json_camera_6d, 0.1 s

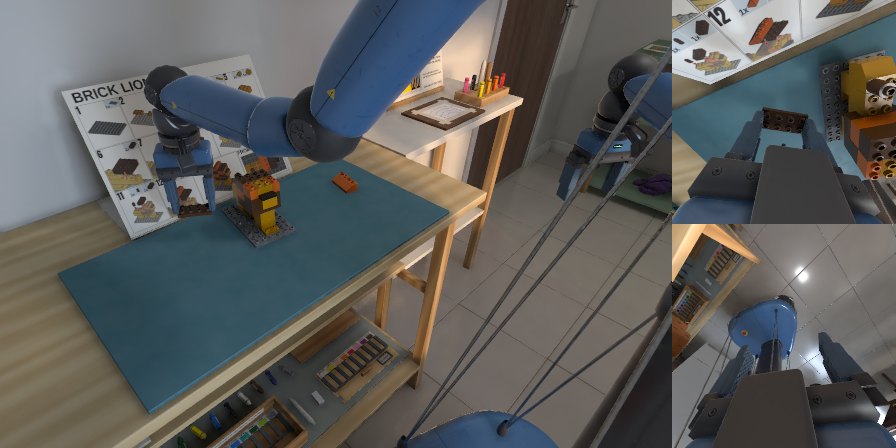R 502 -68 857, -1 81 58, 98 -11 18, 94. L -276 -39 832, -2 81 58, 98 -10 18, 56. Camera 539, 2 -81 -58
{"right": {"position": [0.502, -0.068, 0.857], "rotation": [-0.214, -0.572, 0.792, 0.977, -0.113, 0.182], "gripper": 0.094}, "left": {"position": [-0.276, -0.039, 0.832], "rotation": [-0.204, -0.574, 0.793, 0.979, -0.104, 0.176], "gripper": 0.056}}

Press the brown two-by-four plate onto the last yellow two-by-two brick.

{"right": {"position": [0.502, -0.068, 0.857], "rotation": [-0.214, -0.572, 0.792, 0.977, -0.113, 0.182], "gripper": 0.094}, "left": {"position": [-0.272, -0.064, 0.815], "rotation": [-0.216, -0.572, 0.791, 0.976, -0.111, 0.187], "gripper": 0.047}}
